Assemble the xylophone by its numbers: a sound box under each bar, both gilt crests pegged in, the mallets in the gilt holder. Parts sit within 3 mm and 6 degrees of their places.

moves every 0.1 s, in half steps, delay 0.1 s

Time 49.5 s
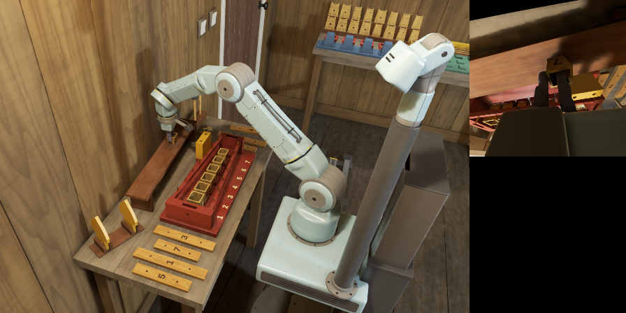C538 R449716546503599510525490596013e507627500

hold
hold
R500500500500500500487
hold
hold
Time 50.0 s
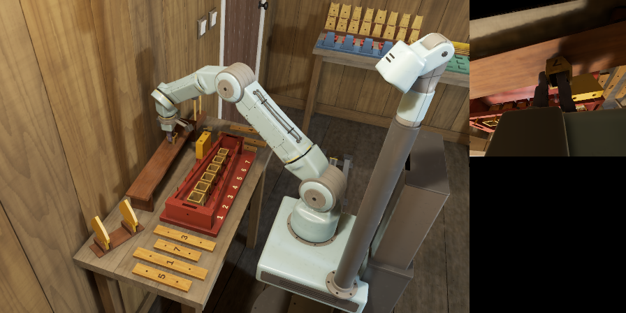C538 R449716546503599510525490596008e507627500

hold
hold
hold
R504492500
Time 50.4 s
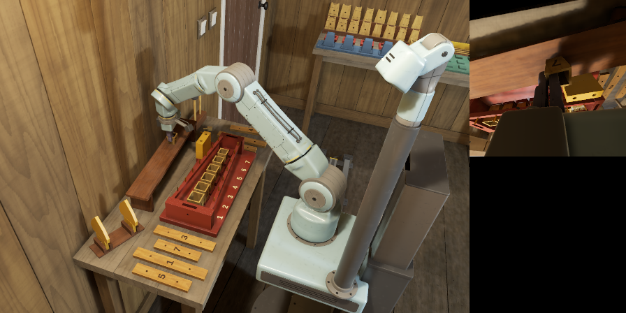C538 R449716546503599510525490596003e507627500

R515474499
R533466502500502500500
R552474503
R569480503500502500500
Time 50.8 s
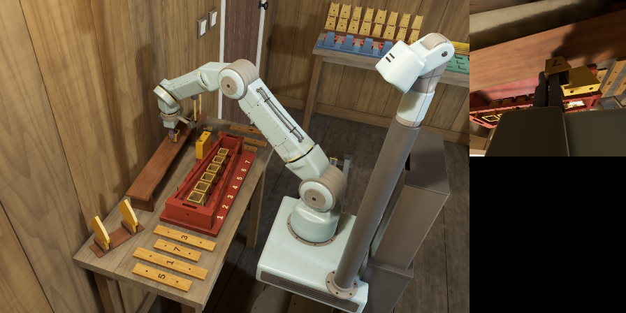C538 R455711546503599510526490596003e513621499

R585480501500504500500
R602478503
R613476503500504500500
R611476502
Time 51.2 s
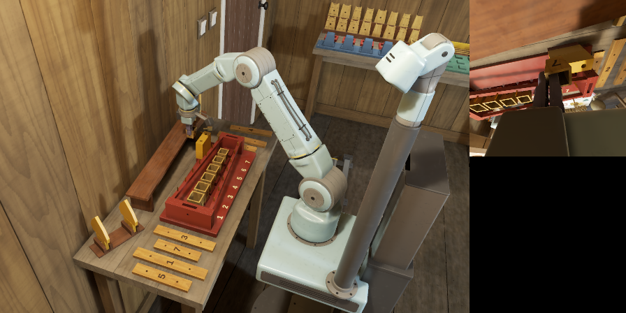C538 R474707547503599510528490596003e526608496

R589482502499504497500
R576494503499504497500
R574508503
R568530502500502500500
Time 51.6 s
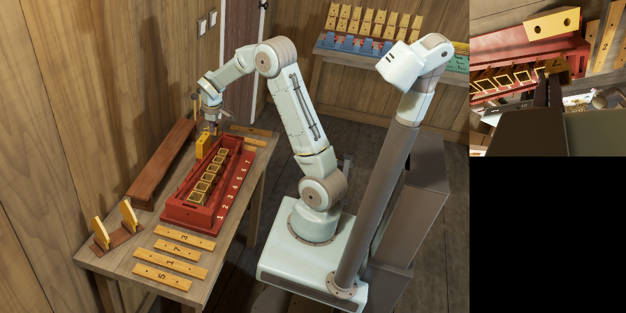C538 R494704547504599510530490595003e537602495

R551558502
R532572501
R515566501
R504546500
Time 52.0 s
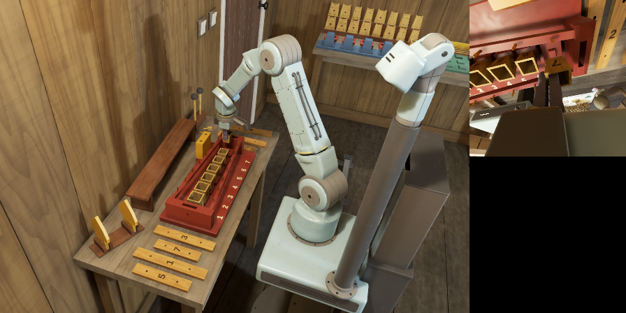C538 R504716547504600509531490595003e535605500

hold
R500502500
hold
hold
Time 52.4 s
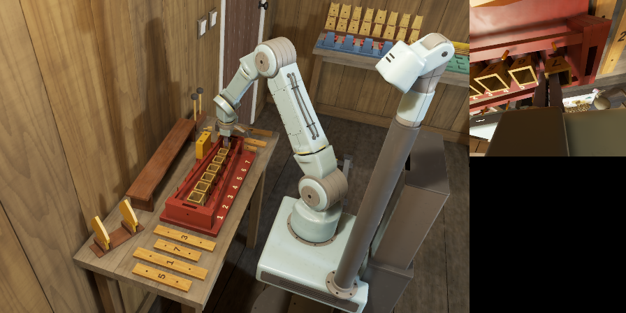C538 R504720548504599509531490594003e534606501

R500510500500502500500
R500518500500504500500
R499524502
R500526500
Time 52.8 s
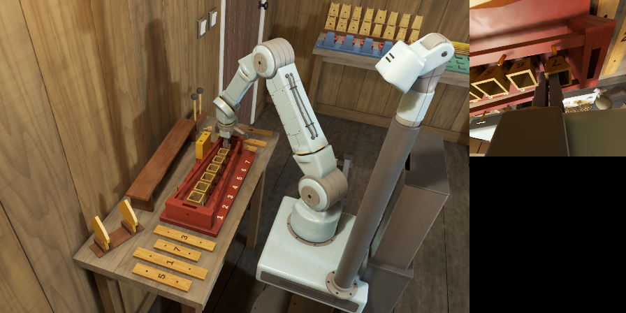C538 R504724548504599509533490594003e533608503

R500516500
hold
hold
R500500500500500500510
R500500500500500500507
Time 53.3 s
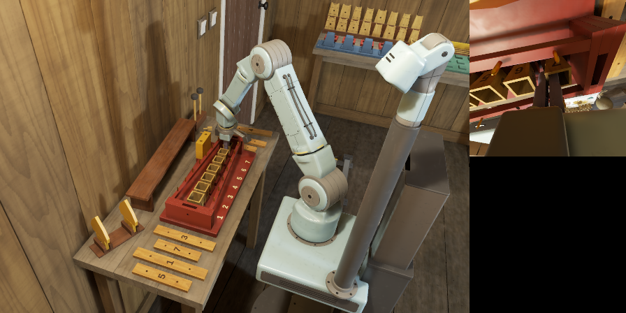C538 R504726548504599509533490594003e532609504

hold
hold
R499490497
R497470492
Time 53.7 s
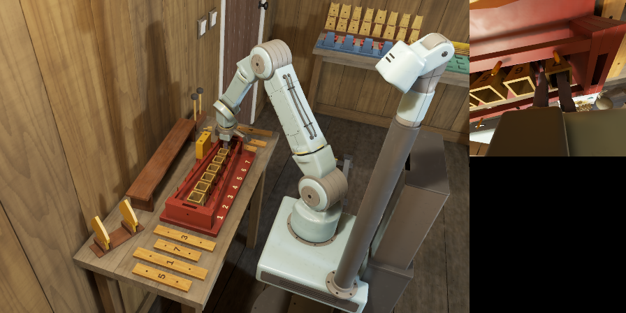C538 R505726548504599509533490594013e532609503

R490460475
R483466449
R473482419497500501500
R463492389
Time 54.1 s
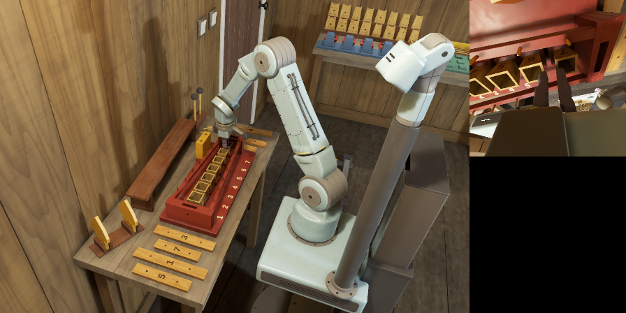C538 R502718539504599509533490594013e533603494

R459498377497500501500
R458500370
R458500375497500501500
R459500373496500500500
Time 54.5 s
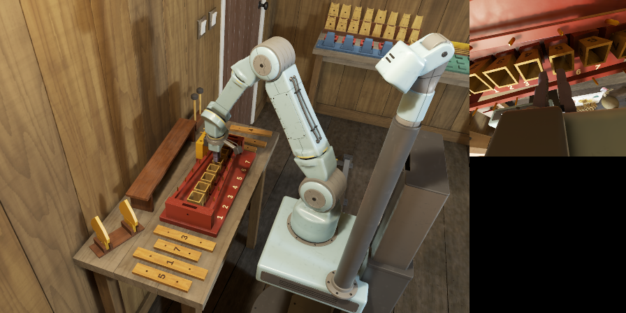C538 R493718512503600508533492594013e529599479

R459500373496500500500
R459500373496498500500
R456500374
R458500375497500501500
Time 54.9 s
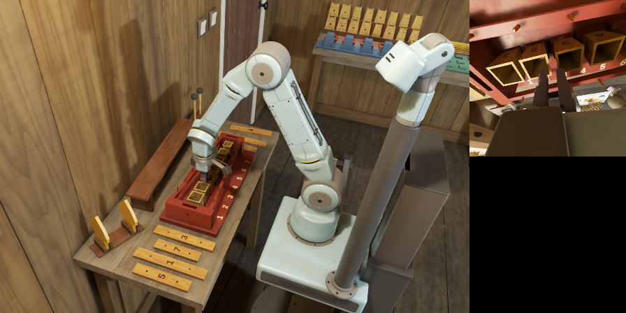C538 R484718484502600505532494594013e525599465

R457500372495500502500
R461500378
R464500392497500501500
R471500414497500501500
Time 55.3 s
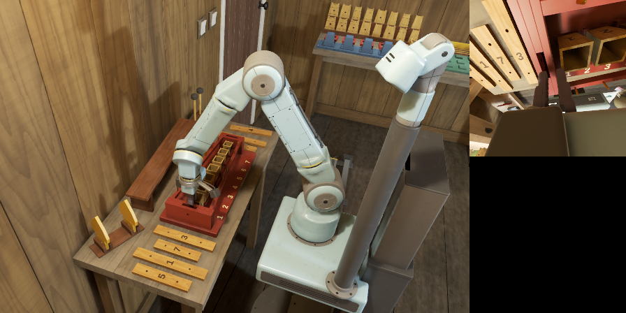C538 R474718457501600503532496595013e521600452

R474502423
R471508409497500501500
R467518397497500501500
R467528402497500501500
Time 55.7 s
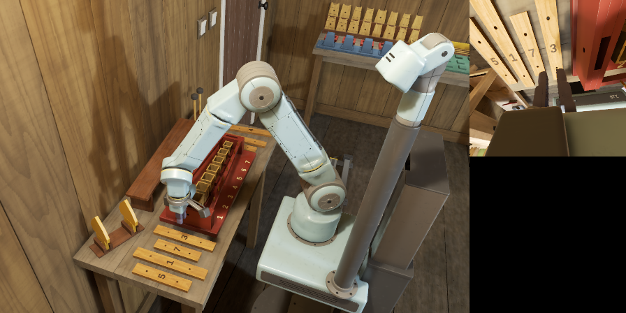C538 R468719438501600502532498595013e517604443

R470544411
R476558429497500501500
R484566451
R492564476
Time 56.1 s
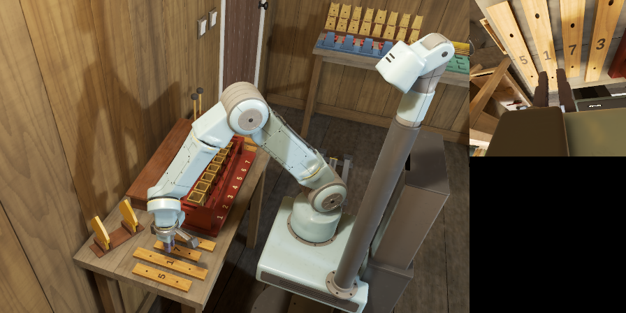C538 R462730420500600501533499595013e508614432

R497548490
hold
R500504500
hold
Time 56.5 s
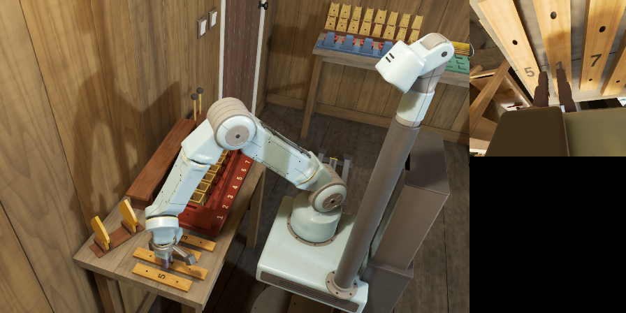C538 R461738418500600500533500595013e504618431

hold
R499500502500500500527
hold
hold
hold
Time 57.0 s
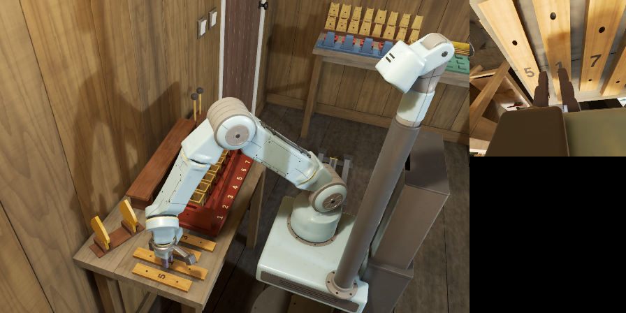C538 R461738418500600500533500595027e504618431

hold
hold
R500506500
R500518500
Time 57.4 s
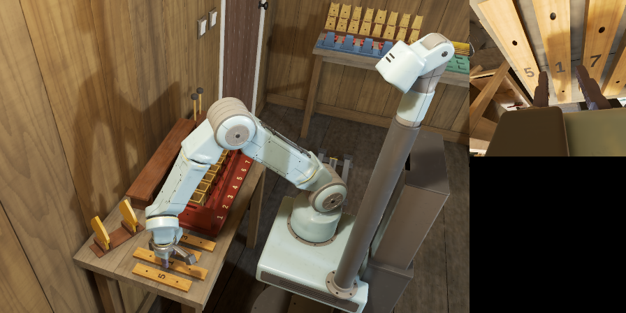C538 R461738418500600500533500595040e504618431

R500526500
R501526503
R502520505
R501510503
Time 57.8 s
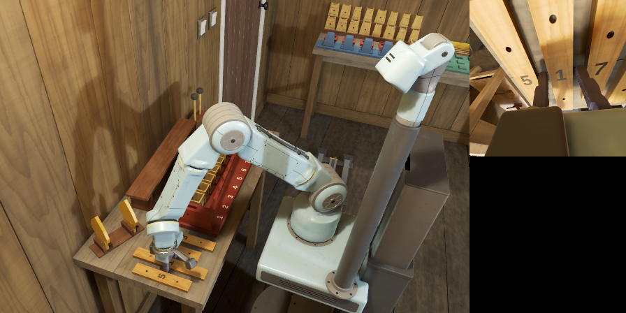C538 R462744418500600500533500595040e501621430

hold
hold
hold
R500500500498498499485
hold
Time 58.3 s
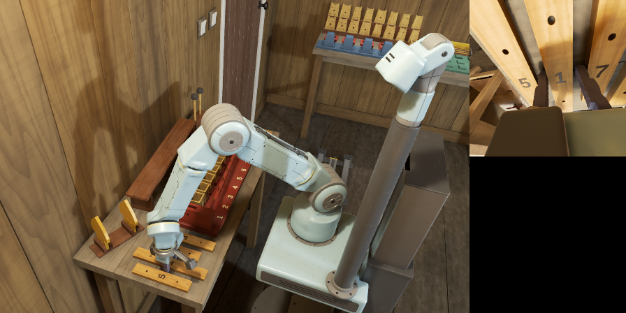C538 R462744418500600500532500595038e501622431

R500500500500500500500
R500500500
R500496500
R500480500
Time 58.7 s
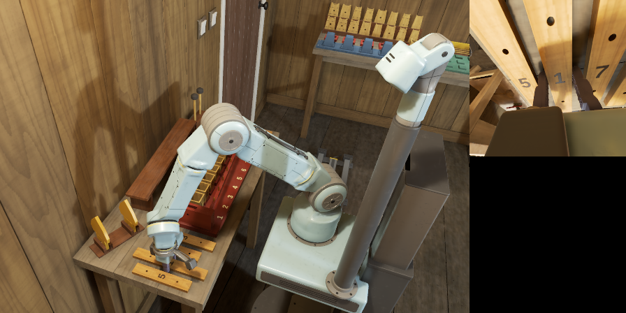C538 R462744419500600500532500595033e501621431

R501460503
R505438515
R509426531
R515430551
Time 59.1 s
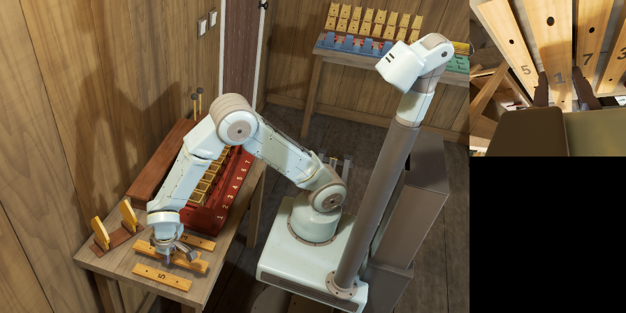C538 R463731422500600500532500595033e508613435

R520444565
R521462568
R521474568
R522474581
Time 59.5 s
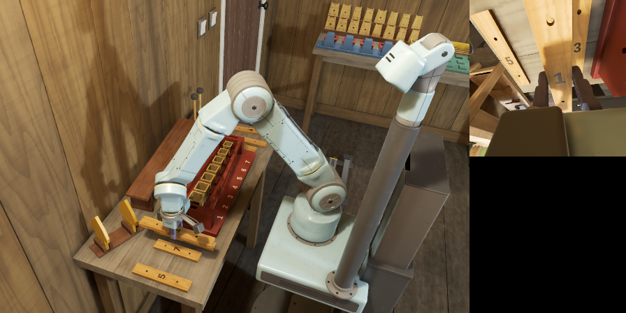C538 R467722436500600499532500595033e515605445

R529468597
R533466603
R529468597
R523474580
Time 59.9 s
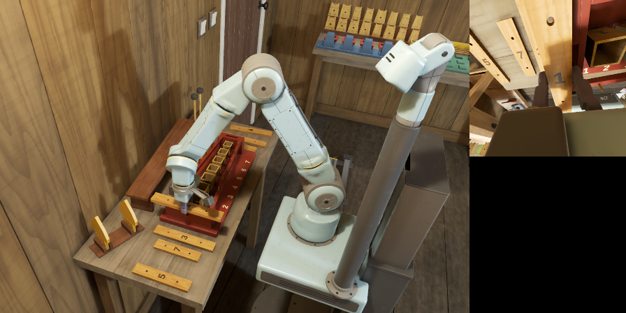C538 R474715458500600499532501595033e524599457

R521482564
R515496551
R511506543
R507506526
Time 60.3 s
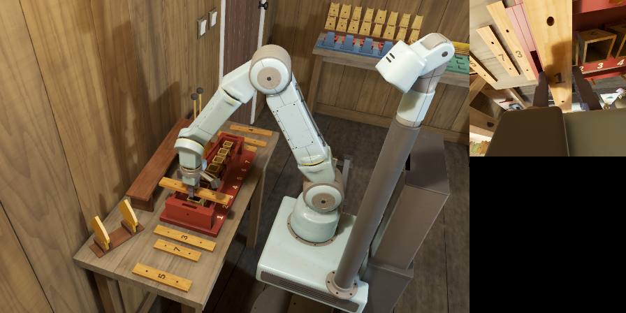C538 R477713470500600499532501595033e527597462

hold
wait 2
R500500500
hold
R500504500
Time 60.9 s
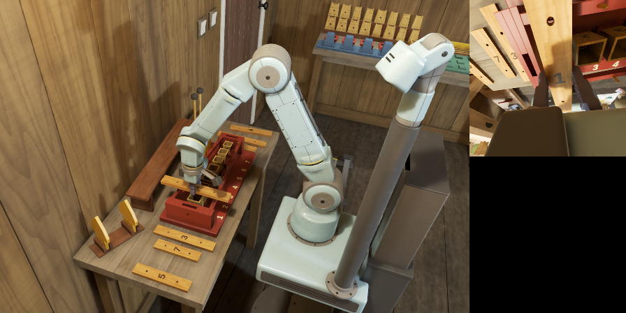C538 R478714471500600500532500595033e527597463

R500510500
R499516502
R499520502
R500522500
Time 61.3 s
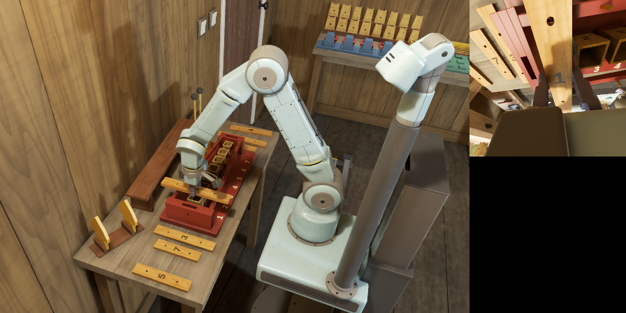C538 R478717471500600499532500595033e524599464

R500526500
R500522500
hold
hold
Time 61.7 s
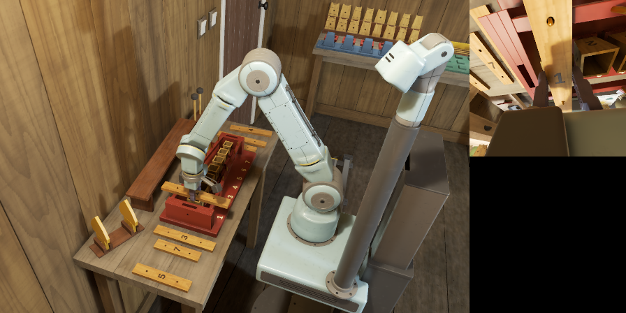C538 R478721471500600500532500595033e521601464

hold
R500502500500498500510
R500502500500498500507
hold
hold
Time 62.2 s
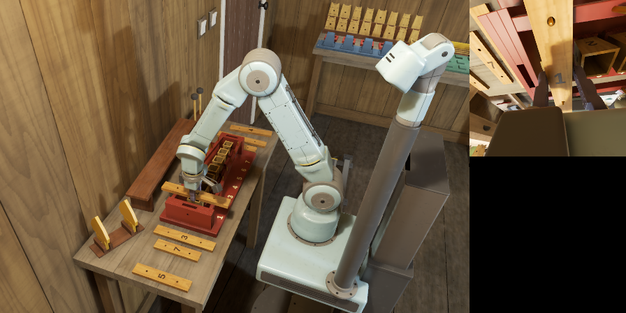C538 R478721471500600499531500595040e521601464

R500496500
R501480498
R501464503
R511466532
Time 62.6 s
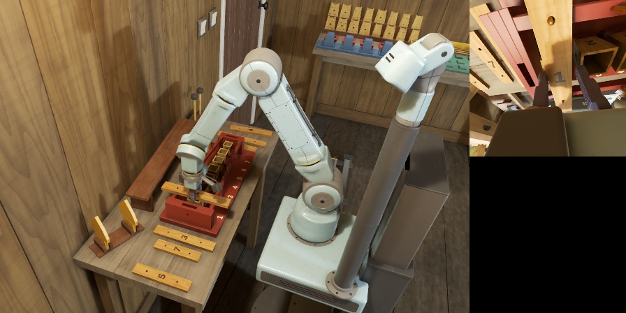C538 R478718471500600499531500595040e524599464

R524476567
R535486597
R541494610
R546496620
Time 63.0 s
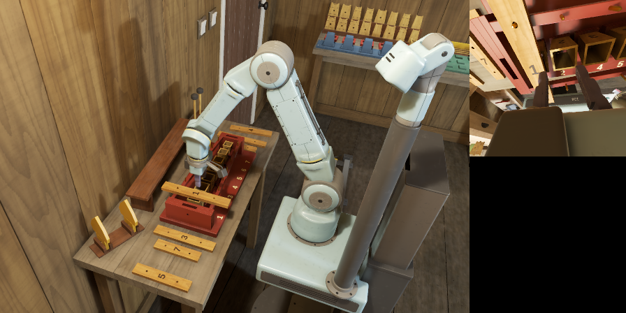C538 R484714487500600499531501595040e531597473

R545496622
R544496620
R543496622
R547496619
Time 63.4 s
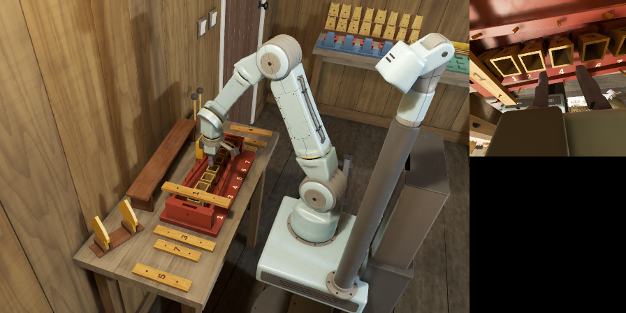C538 R494713514500600499531501595040e536598486

R545498618
R544496620502502501500e525518563
R544496615
R541496606
